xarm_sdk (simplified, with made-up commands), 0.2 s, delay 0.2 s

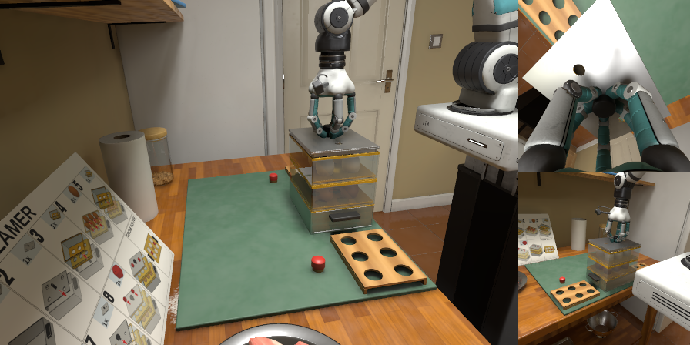R 458 -2 230, 1 3 -100, -2 -100 -3, 20, tips 0 -19 145, 17 -5 144, 10 14 144, -10 14 144, -16 -5 144. Base. Camera 751 756 459, -14 -91 -38, -99 16 -4
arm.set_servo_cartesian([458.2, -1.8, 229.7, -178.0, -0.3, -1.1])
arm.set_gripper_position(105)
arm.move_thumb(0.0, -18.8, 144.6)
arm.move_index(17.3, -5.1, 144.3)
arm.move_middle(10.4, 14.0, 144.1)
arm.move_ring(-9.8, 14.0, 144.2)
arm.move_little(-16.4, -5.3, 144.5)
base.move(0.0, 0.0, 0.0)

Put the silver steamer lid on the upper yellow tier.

arm.set_servo_cartesian([457.1, -1.7, 221.8, -178.1, -0.3, -1.1])
arm.set_gripper_position(26)
arm.move_thumb(1.0, 11.2, 122.6)
arm.move_index(-16.7, 2.9, 117.3)
arm.move_middle(-8.7, -16.0, 118.1)
arm.move_ring(9.3, -15.0, 118.2)
arm.move_little(17.5, 2.7, 117.5)
